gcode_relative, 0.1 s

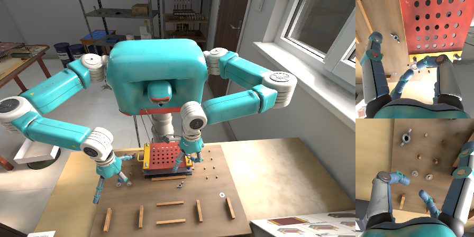R 426 -194 76, 0 0 -100, 53 85 0, 29, tips 0 -21 111, 96 0 108, 0 21 111, -96 0 109. L 401 94 128, 0 0 -100, -78 -62 0, 14, tips 0 14 111, 80 0 119, 0 -13 111, -81 0 119. Base. Camera 767 -1 671, -73 10 -67, 12 99 1

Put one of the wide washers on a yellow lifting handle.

T1 G91 G1 X-0.3 Y0.1 Z-4.4 A0.0 B0.0 C0.0 S28.8
T2 G91 G1 X0.0 Y0.0 Z0.0 A0.0 B0.0 C0.0 S0.0
